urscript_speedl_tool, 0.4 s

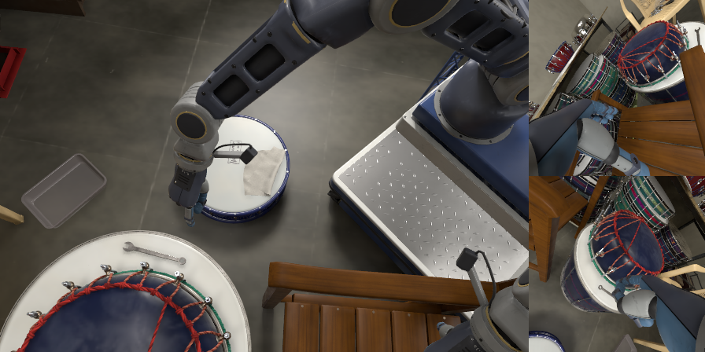R -89 704 252, 11 97 20, -47 23 -85, 0, tips 27 65 79, 24 92 102, 5 34 54, -8 31 50. L 267 618 -19, 0 100 0, 76 0 65, 81, tips 13 10 103, 18 -89 104, 3 -89 105, -11 -90 102. Camera 1306, 5 92 39, 100 -5 0

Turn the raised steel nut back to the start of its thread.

speedl(in_tool([-0.020, 0.141, 0.092, 0.04, 0.00, -0.06]), a=5) # right
rq_move(255) # right
set_thumb([0.000, 0.000, 0.000]) # right
set_index([0.000, 0.000, 0.000]) # right
set_middle([0.000, 0.000, 0.000]) # right
set_ring([0.000, 0.000, 0.000]) # right
speedl(in_tool([0.000, 0.000, 0.000, 0.00, 0.00, 0.00]), a=5) # left
rq_move(0) # left
set_thumb([0.000, 0.000, 0.000]) # left
set_index([0.000, 0.000, 0.000]) # left
set_middle([0.000, 0.000, 0.000]) # left
set_ring([0.000, 0.000, 0.000]) # left
